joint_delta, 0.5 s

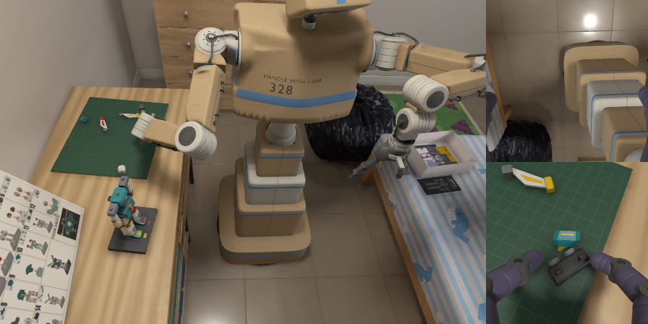R joints 69 4 120 118 43 1 50, -24 -540 844, -68 -19 -71, -27 96 1, 42, tips 0 -30 146, 0 29 147. L joints 114 32 -100 117 -84 19 -96, 346 221 1026, 0 0 -100, 0 -100 0, 126, tips 0 75 146, 0 -74 147. Torso joints 528. Base. Camera 874 -273 1784, -61 9 -79, 6 100 7

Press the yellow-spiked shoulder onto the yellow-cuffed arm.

R442524535463484452525499t500500500i500500500 B500500500
